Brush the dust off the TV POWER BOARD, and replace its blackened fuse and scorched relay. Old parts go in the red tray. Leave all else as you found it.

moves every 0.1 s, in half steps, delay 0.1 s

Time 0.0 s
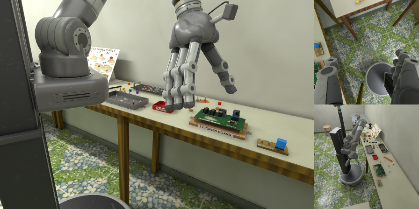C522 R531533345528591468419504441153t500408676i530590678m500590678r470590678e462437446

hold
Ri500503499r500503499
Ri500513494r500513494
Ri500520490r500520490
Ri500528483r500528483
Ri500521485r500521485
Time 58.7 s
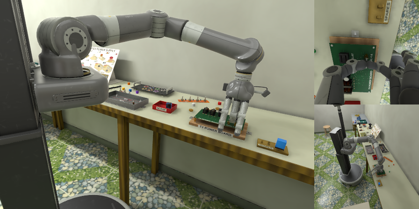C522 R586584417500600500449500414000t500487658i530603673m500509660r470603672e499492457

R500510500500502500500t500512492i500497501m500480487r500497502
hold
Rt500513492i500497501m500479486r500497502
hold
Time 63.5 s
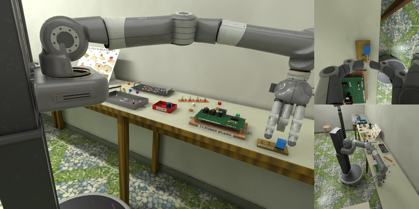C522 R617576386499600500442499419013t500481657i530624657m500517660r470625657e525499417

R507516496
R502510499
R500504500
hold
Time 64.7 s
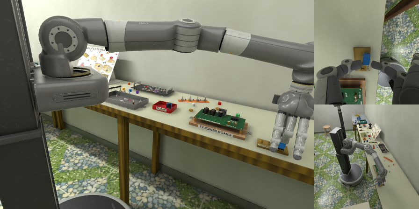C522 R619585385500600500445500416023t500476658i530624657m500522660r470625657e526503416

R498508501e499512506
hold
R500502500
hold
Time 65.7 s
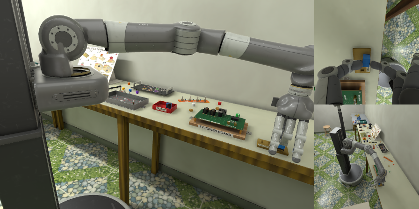C522 R619586385500600500445500416016t500480658i530624657m500518660r470625657e526505416

Rt500498500m500499500
Rt500500499i500499501m500497498r500498501
Rt500502498i500495504m500494497r500495505
Rt500504498i500492506m500493497r500493506
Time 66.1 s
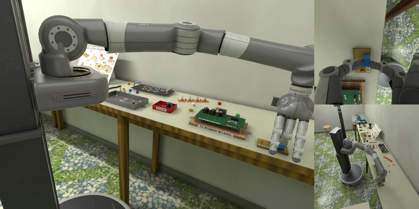C522 R619586385500600500445500416014t500479658i530624658m500517660r470623658e526504416

R500498500i500493506m500494497r500492506
R500490500t500505498i500492506m500493497r500492506
R498478501i500492506r500492506
R493460514i500492506r500492505
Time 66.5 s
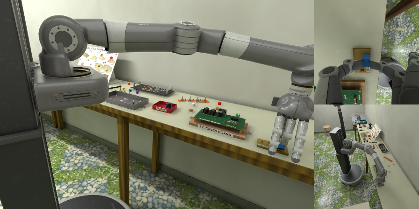C522 R619585385500600500445500416014t500480658i530614666m500516660r470614665e525503417

R486448530i500492505m500492497r500492505
R472448551500498500500r500492505
R464456569t500505497i500497502r500492505
R458466581500496500500i500496502r500492504
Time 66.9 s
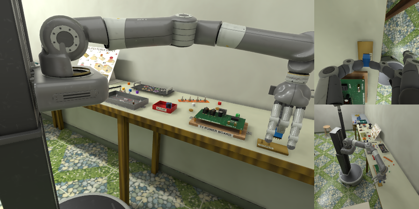C522 R614575394501600500446501416014t500480658i530605672m500516660r470605672e520494428

R456476585e456476575
R455482587501498502500e456486570
R455486587501498502500i500497501r500496501
R455490587501496502500i500496502
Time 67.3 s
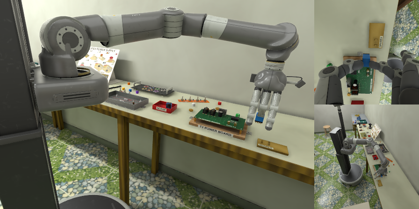C522 R605569412501600501447502415014t500480658i530601674m500516660r470597675e509490445

R458498581
R468510565500498500500i500496502
R477518548500498500500
R486518527
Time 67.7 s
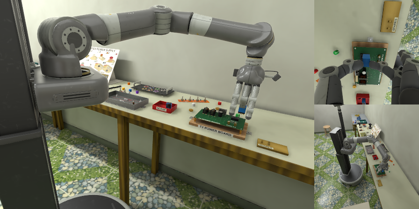C522 R597570428502600501449502414014t500480658i530597676m500516660r470594676e501488455

R495516509
R498510501
R498506501
hold
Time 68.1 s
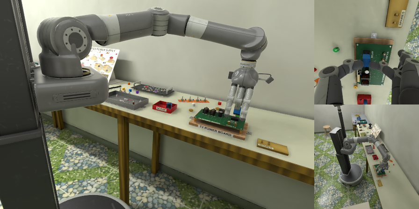C522 R595573431501600501449502414014t500480658i530596676m500516660r470594676e500490456

hold
hold
R500504500498498504500t500509495i500502498m500487493r500504499
R501510502498498507500t500514492i500503498m500480488r500505498
R502516499t500515491i500501499m500478486r500502500
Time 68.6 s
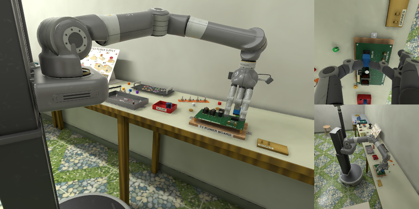C522 R595574431499600501450500413013t500480658i530596675m500516660r470597675e501491454

R502520499t500516491i500499501m500477486r500499501
R499520498i500498501r500497501e501520504
R497524497i500498501e499520506
R497530497498500501500m500476486
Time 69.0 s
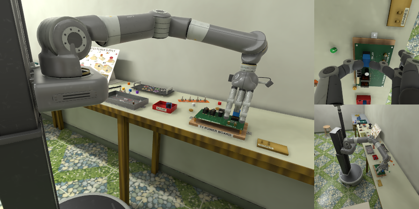C522 R595576431498600501450500413014t500480658i530596676m500517660r470596676e502493455

R497534497
R499534498
hold
hold
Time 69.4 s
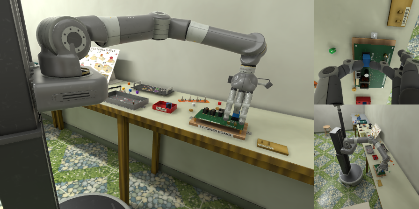C522 R595578431499600500450500413014t500480657i530596676m500517659r470595676e502494455

hold
R497518497t500514494i500499501m500479490r500499501
R499512498t500512495m500482492
R499504498t500511496m500484493
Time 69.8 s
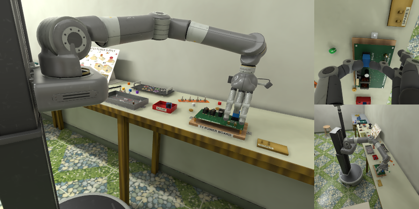C522 R595578431498600500450499413014t500480657i530595676m500516659r470595676e502494455

R500498500t500510496i500499500m500485494
R500496500t500509496m500487494
R500496500
R500496500m500488493
hold
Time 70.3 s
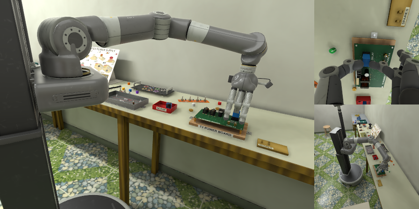C522 R595577431498600500450499413013t500480659i530594676m500516661r470594677e502493455

Rt500508495
Rm500489494
Rt500506497m500491496
Rt500502499m500497499
Rt500499500m500501500
Rt500497500m500502500
Rt500496500m500504500
Rt500492500i500510495m500509500r500510495
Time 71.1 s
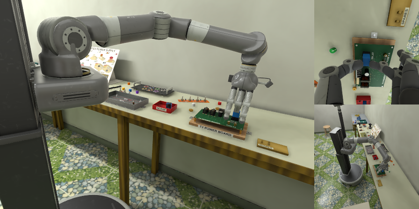C522 R595577431498600500450499413017t500478659i530594676m500518661r470594677e502493455

Rt500494499i500519489m500508499r500519490
Ri500520488r500519489
Ri500519487r500515490
Ri500513491r500511492
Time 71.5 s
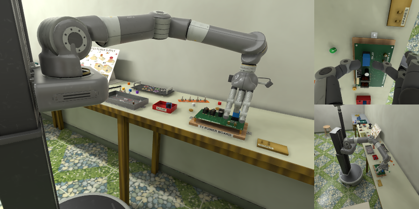C522 R595577431498600500450499413030t500472658i530615664m500525660r470614666e502493455

R500498500i500508494r500510492
R500488500i500504497
R500474500r500504497
R499448498500496497500i500503498
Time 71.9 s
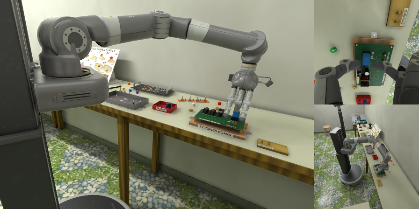C522 R595574431498600500450499413031t500472658i530623659m500526660r470623658e502491454

R497428500501492492500
R493424498500486484500i500501499
R490434498499480477500e447454530
R489454499498476476500e441466536
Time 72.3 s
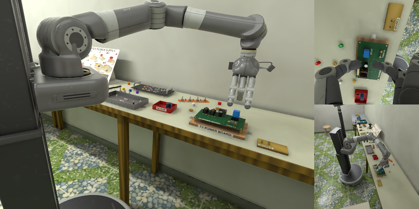C522 R594559431509600501460505409031t500472658i530624658m500526660r470623658e494480458

R489470499497476474500
R490482498497478474500i500502498
R490488498494478474500
R489492499493478472500
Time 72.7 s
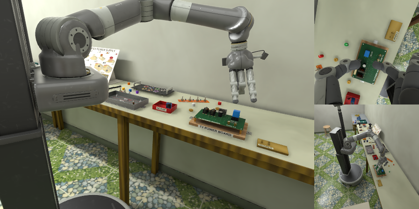C522 R593554430529596502478508403031t500472658i530623659m500526660r470623658e481475465

R489492499493478472500
R490492498491478474500
R490494498490480475500
R490498498491484479500
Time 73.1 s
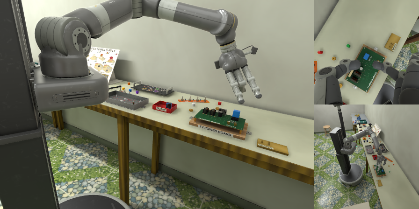C522 R591552430547588502497504400031t500472658i530623659m500526660r470623658e470472470

R493498498492488484500
R496500498495492488500
R497502500498496494500
R498502501499498496500
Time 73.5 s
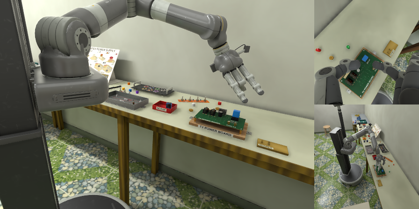C522 R590552430555584502504500400031t500472658i530623659m500526660r470623658e466471471

hold
Re500508503
hold
hold
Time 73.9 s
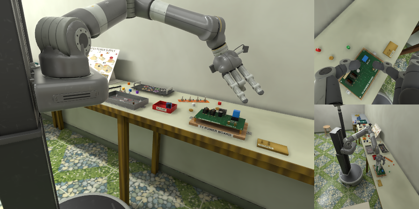C522 R590552430556583502504500400031t500472658i530623659m500526660r470623658e465472472

R500500500
hold
hold
hold
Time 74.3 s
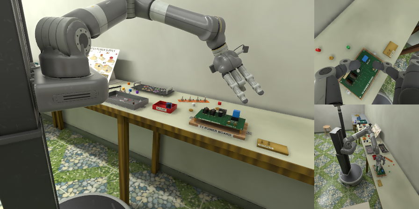C522 R590552430556583502504500400031t500472658i530623659m500526660r470623658e465472472

hold
hold
hold
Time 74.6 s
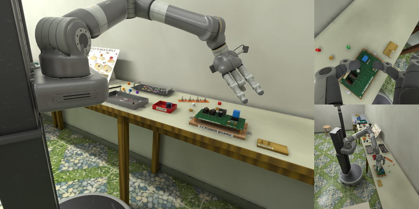C522 R590552430556583502504500400031t500472658i530623659m500526660r470623658e465472472

hold
hold
hold
hold
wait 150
done
